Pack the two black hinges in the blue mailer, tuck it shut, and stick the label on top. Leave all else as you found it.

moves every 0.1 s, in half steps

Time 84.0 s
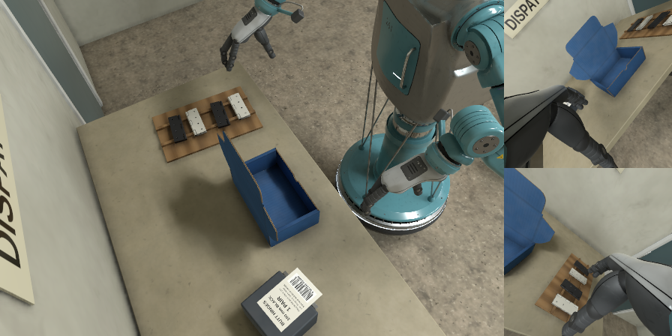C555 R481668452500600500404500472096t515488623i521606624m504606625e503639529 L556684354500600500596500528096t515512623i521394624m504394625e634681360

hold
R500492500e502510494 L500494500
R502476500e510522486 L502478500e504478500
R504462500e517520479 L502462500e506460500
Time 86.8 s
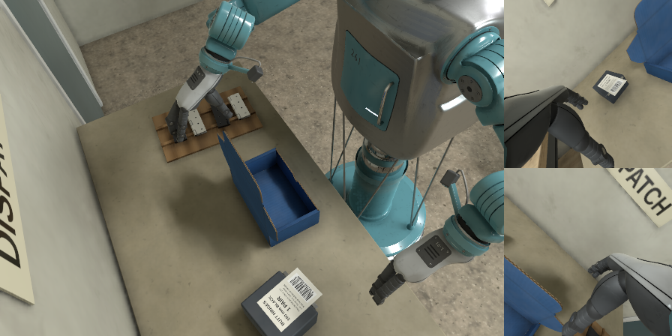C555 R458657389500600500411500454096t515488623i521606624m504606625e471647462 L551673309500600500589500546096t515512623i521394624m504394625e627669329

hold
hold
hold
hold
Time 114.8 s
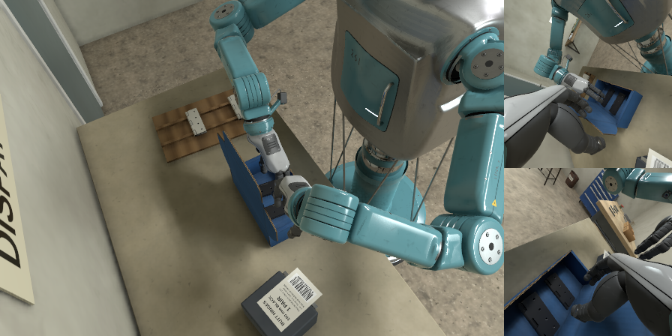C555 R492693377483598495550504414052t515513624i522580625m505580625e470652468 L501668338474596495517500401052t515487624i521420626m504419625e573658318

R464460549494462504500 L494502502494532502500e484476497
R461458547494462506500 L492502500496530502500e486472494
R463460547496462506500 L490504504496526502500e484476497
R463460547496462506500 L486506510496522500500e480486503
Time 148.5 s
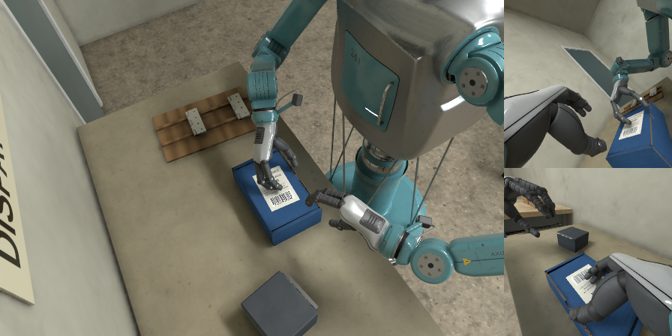C555 R501702385549582471441507419060t515509625i522584626m504585625e494690486 L520681347438567540557574464060t515491625i521416626m504416626e624634315

R525490453 L502498498500498500500
R521506461
R511516480 L500500500
R504518494
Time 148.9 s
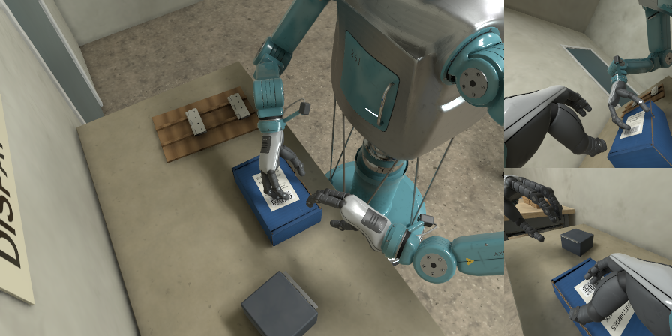C555 R505702377550582472441508419060t515509625i522584626m504584625e496690478 L521681347437567539557574464060t515491625i521416626m504416626e625633315

R500514498 L500500500
R500514500
R502510502m500502501
R502500502m499503502
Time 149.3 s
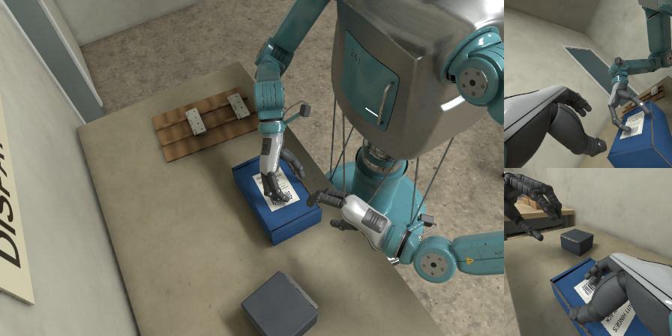C555 R504703377549582471441506419059t515509625i522584626m505583624e496690479 L521681347437567539557574464060t515491625i521416626m504416626e624633315

R500486504t500497500i500504500m499507502
R493468518t500491500i500509500m499513501e480488509
R483454539t500491500i500509500e473484525
R474452561m500505499e471484543
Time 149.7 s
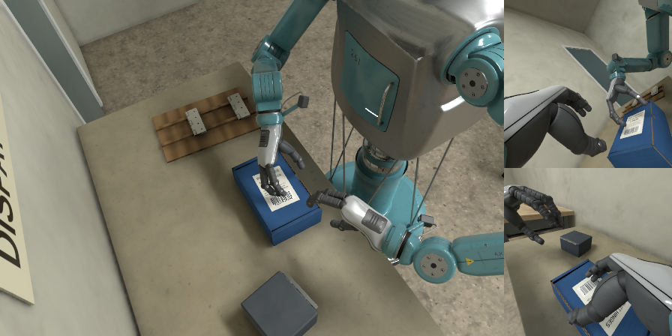C555 R503697381549582471441507420076t515502625i522592626m504594626e493688481 L521681347437567540557574464060t515491625i521416626m504416626e625633315

R468452573e472484557
R464454579
R463454581
R466456579
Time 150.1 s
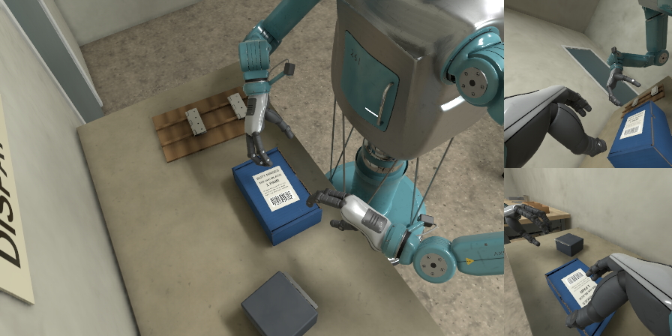C555 R497688395549582471441507420080t515500625i522594626m504595625e487684493 L521681347437567540557574464060t515491625i521416626m504416626e625633315

R470460571
R476472551
R485482530
R492492514
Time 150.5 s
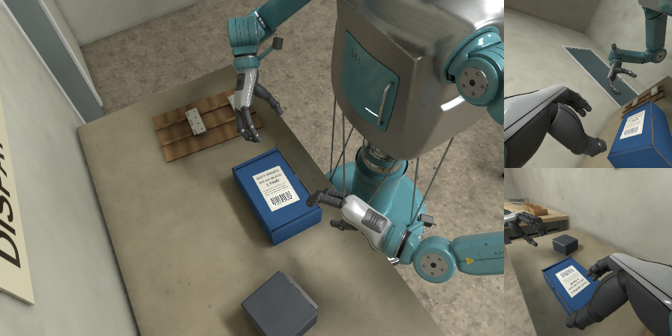C555 R491681409550582471441507419080t515500625i522594626m504595625e485680503 L521681347437567540557574464060t515491625i521416626m504416626e625633315

hold
hold
hold
hold
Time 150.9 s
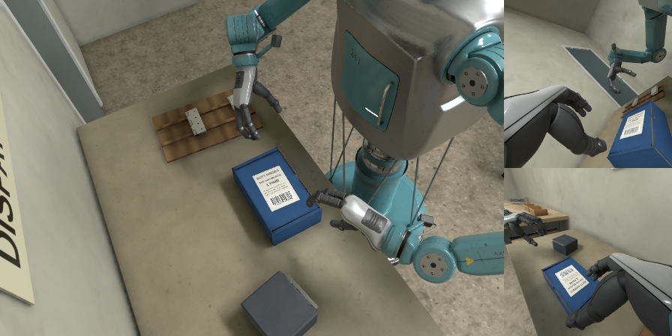C555 R491680409550582472441508419080t515500625i522594626m504595625e485680503 L521681347437567540557574464060t515491625i521416626m504416626e624633315

hold
hold
hold
hold
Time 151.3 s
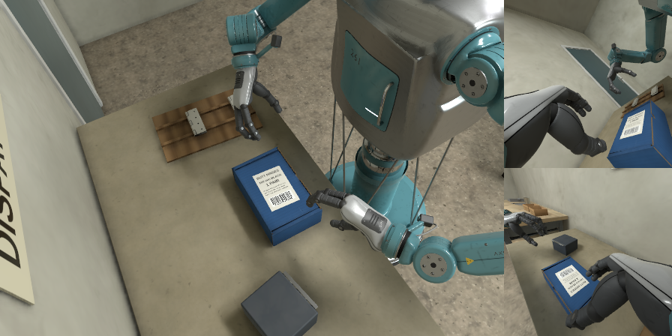C555 R491680409550582472441508419080t515500625i522594626m504595625e485680503 L521681347437567540557574464060t515491625i521416626m504416626e624633315

done
